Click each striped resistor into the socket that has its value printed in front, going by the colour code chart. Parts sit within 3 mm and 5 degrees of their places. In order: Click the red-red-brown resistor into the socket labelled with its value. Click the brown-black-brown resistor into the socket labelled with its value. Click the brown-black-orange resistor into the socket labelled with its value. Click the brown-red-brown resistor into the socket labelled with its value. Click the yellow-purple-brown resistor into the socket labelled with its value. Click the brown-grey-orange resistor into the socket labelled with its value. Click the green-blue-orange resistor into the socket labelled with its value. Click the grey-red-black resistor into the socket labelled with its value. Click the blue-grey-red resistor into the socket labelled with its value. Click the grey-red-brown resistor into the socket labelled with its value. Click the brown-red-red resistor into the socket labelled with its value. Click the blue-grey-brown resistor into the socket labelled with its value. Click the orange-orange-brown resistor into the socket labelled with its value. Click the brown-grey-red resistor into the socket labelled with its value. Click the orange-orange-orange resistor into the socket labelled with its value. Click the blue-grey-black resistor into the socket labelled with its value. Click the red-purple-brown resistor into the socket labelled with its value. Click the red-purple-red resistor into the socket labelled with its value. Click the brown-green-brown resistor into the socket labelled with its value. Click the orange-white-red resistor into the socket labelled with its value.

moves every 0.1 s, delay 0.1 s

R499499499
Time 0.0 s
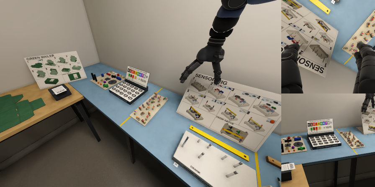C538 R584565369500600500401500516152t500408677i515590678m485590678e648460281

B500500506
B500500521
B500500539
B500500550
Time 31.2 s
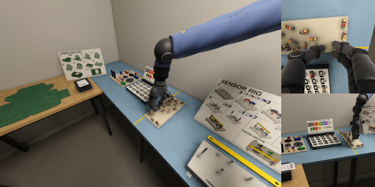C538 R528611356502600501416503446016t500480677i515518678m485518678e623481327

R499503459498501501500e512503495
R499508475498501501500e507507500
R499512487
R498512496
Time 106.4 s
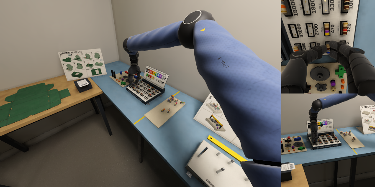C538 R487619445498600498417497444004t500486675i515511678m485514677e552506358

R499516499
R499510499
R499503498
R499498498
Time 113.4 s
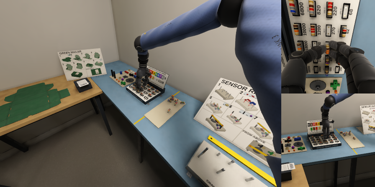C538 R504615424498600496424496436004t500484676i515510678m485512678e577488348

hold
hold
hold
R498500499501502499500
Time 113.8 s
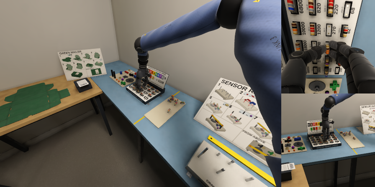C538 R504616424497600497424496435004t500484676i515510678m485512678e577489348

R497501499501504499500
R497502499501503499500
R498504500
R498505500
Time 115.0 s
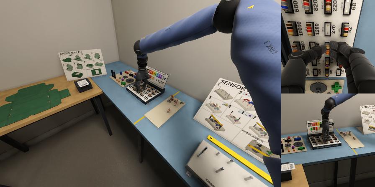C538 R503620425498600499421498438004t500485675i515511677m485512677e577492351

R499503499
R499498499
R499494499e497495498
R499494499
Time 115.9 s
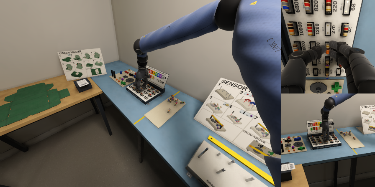C538 R503618424498600498421497438005t500484676i515511678m485513678e576490349

R499487499t500498500i500503500m500502500
R500483497t500496499i500504500m500504500
R503484494t500489500i500513500m500512500
R511489486t500488501i500514500m500513500
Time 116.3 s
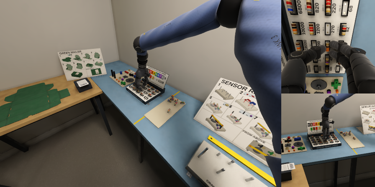C538 R503614423498600499421498438010t500482676i515514678m485515678e577488348

R519495476500502500500
R527498466500509500500
R533499459499517499500m500502500e547497486
R536499456499525499500m500501500e550499484
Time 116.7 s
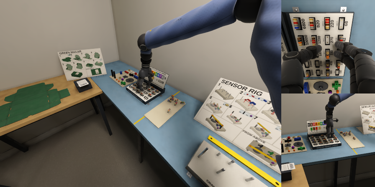C538 R511611414498600499418498443034t500471676i515528678m485527678e589484343

R536498455500531499500e552503483
R536499455499534499500e552506482
R536499455499534499500e549506480
R536499455499534499500e547507479
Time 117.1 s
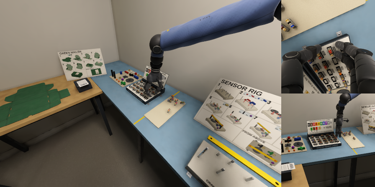C538 R529611394499600500401499488035t500470676i515528678m485528678e616485333

R535499456499534499500e546507477
R535501457499534499500e543508477
R533503459498533499500e539509478
R526507467498528499500
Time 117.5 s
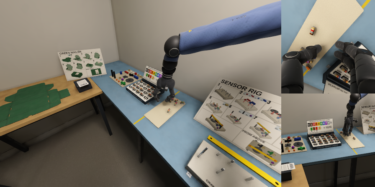C538 R542612378499600501405499531035t500470676i515528678m485528678e631486325

R519512475499522499500
R510513487499513499500
R503510495
R499504499
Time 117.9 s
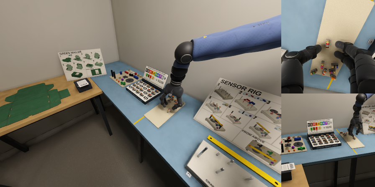C538 R551617367500600500420500560035t500470676i515528678m485528678e641492321

hold
R499498499500500500500
hold
hold
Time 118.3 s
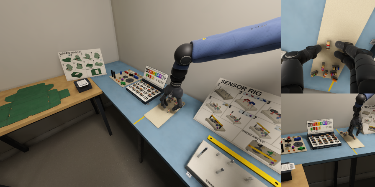C538 R551618367500600499420500560035t500470676i515528678m485528678e641492321

hold
hold
R498499500
hold
hold
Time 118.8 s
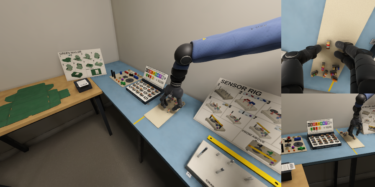C538 R551618367500600499420500560035t500470676i515528678m485528678e641492321

hold
R499503499t500505500i500496500m500495500
R500508499
R500513499t500505500i500496500m500495500
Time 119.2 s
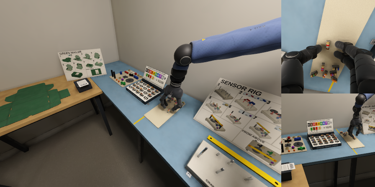C538 R551619367500600499420500560029t500474676i515526678m485525678e641493322

R499514499t500505500i500496500m500495500e500508504
R499510499t500505500i500496500m500495500
R498505499t500505500i500496500m500495500
Rt500505500i500496500m500495500
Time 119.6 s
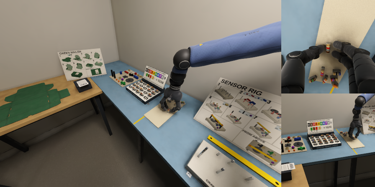C538 R551624367500600499420501560019t500479676i515522678m485520678e640494323

Rt500505500i500496500m500495500
Rt500505500i500496500m500495500
Rt500505500i500496500m500495500
Rt500505500i500496500m500495500
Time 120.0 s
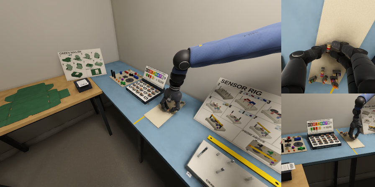C538 R551624367500600499420500560009t500485677i515517678m485515678e640495323

R499498499t500501500i500500501m500499500
R499494499t500508496i500494498m500493497
R499488501500499500500t500517491i500487494m500487493
R495479507500495500500t500523487i500481491m500482491
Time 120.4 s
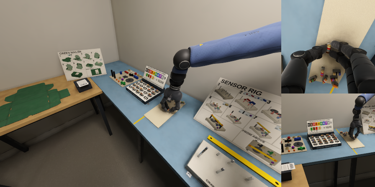C538 R551622367500600499420500560005t500487676i515516678m485513678e641494322

R489474514500489500500t500522489
R481475526500482500500e478484508
R475480538500475500500e469486516
R470487546500472500500e463491522
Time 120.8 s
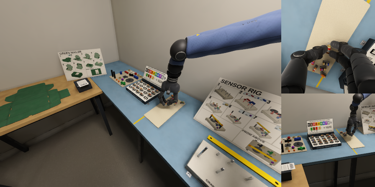C538 R544612378500600499407500538003t500488675i515515677m485512677e631488326

R469495549501471501500e460498525
R468498550501471501500e457499525
R468498550501471501500e454500524
R467499550501471501500e451501524
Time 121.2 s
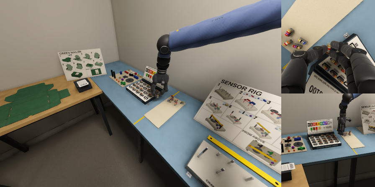C538 R533611397499600498400499501003t500488675i515515677m485512677e618486333

R468499550501471501500e450502522
R468499550501470501500e447503521
R469500548501471501500e446505519
R473500542501474501500e451505516
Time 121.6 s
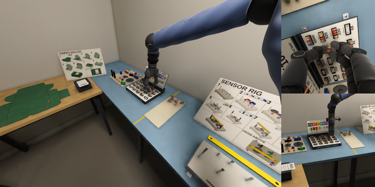C538 R518611420498600497411497454003t500488675i515515677m485512677e590486344

R478500533501478501500e458506512
R487504520501485501500
R494508509501493500500
R498509502
